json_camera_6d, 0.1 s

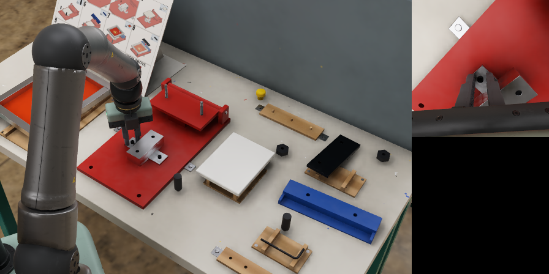R -194 6 1526, -1 71 71, 96 -18 19, 17. Base. Camera 1121, 0 -70 -71
{"arm": {"position": [-0.194, 0.006, 1.526], "rotation": [-0.264, -0.686, 0.678, 0.965, -0.179, 0.194], "gripper": 0.017}, "base": [0.000, 0.000, 0.000]}

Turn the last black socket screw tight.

{"arm": {"position": [-0.194, 0.006, 1.526], "rotation": [-0.686, -0.518, 0.511, 0.728, -0.479, 0.490], "gripper": 0.017}, "base": [0.000, 0.000, 0.000]}
